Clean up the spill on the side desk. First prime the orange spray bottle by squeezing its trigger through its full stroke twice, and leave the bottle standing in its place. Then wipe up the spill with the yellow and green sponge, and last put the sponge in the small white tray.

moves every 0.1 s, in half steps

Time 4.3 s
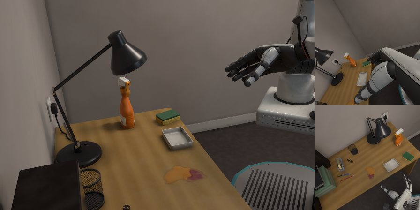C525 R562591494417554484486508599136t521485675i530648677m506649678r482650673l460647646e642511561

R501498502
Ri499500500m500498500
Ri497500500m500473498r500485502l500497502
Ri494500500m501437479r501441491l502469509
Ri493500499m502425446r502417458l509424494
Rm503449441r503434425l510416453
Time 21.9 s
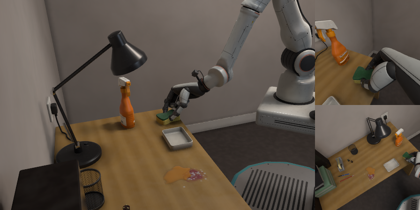C525 R501655553446578467448500585019t522536676i522590677m510562592r486558582l470558574e606519555

Rt500509498i501491498m500501497r500502498
Rm499502498l500501499
R501480497t500508499i501493499r500502499
R501442491t500506499i501494499r499502499
R497426469500498500500t500505500i501494499m500500501r499501500
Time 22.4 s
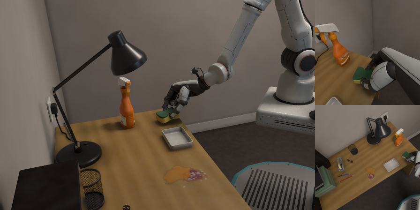C525 R501649552446577467448500586020t522536676i522591678m509564589r486560580l469560572e612516556

R496450436499494498500t500504500i500495499m500500502r500500502l501499502
R491478410500490500500m500499504r500499503l501498503
R489492400500490500500t500505499m500499506r500499504l501498504
R489496400500490500500i501495499m500499506r500499504l501499504
R491496399498490501500m500500506r500499504l501499504
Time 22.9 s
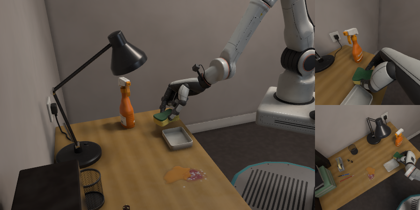C525 R499642528449578464442500582022t521534677i521592679m509562595r486559585l469557577e615516550

R491496399498488501500t500505499m500500505r500499504l501499503
R490496402498488501500i500495499m500500504r500499503l500499503
R490498402498490501500t500505499m500500503r500499503
R491500399498490501500l500500502
R491504399500488500500m500500502r500500502
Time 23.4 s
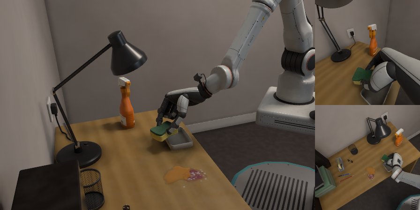C525 R496642500452578459435500576023t521533677i521593679m509562601r486557590l469556581e610519540

R491506403500488500500t501505499l501500501
R491506403498490501500
R490506402498490501500i501495499
R491506403498490501500
R489506400497490499500m499500501
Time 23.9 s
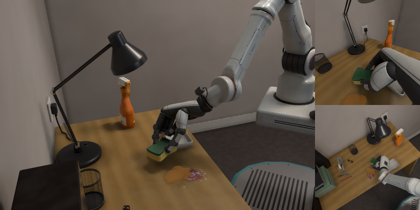C525 R493645472456578455428499570023t521533677i522593679m509561602r486558591l470556582e604526528

R492504420498490501500i500495499l500500501
R498500460498494501500
R501496496r500500501
hold
hold
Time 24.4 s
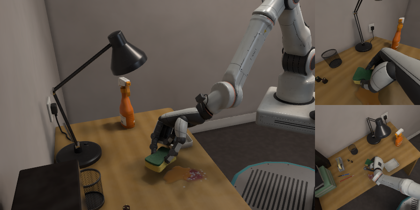C525 R492645461458578453425500567023t521533677i521593679m509561603r486558592l469556583e603529524

hold
hold
hold
hold
R507524491
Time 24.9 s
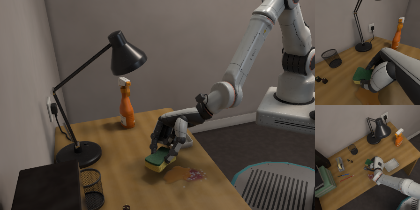C525 R492645461458578453425500567023t521533677i521593679m509561603r486558592l469556583e603529524

R512548481
R512552481
R514538484
R525518480
R540506469
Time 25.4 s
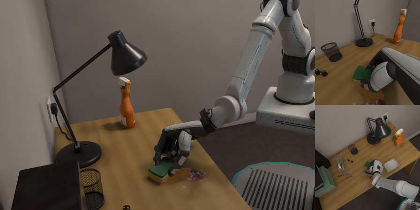C525 R496655456458577453426500567023t522534677i521594679m509561603r486558592l469556583e600534518

R547504460
R549504459
R549502459
R548502461
R548502468
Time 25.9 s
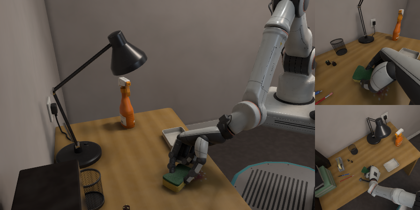C525 R508655446457577453426500567023t522534677i521594679m509561603r486558592l469556583e606534513

R551502475
R548502504
R543502531
R536502547
R522502549
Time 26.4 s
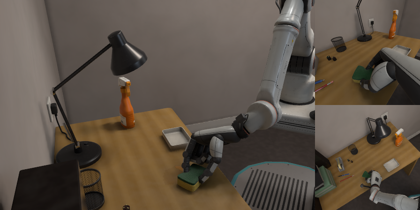C525 R520655448458577453426500567023t523533677i521594679m509561603r486558592l469556583e611531514

R492502548
R469502543
R464504536
R476502522
R503500497
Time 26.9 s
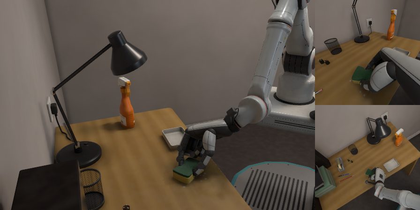C525 R515656457458577452425501566024t523532677i522593679m509561603r486558592l469556583e609529519

R525500476i500495499r500500499l501500499
R526502478m500500499
R509502495
R485502518
R468502535
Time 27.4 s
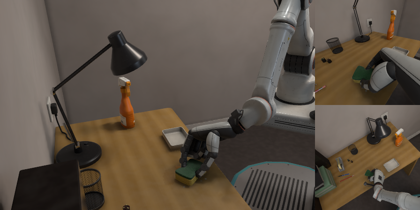C525 R517655454458577453426500567024t522532677i521593679m509561602r486558591l470556582e610529517

R461502544
R459502547m500500501
R458502549
R458496547
R466472540
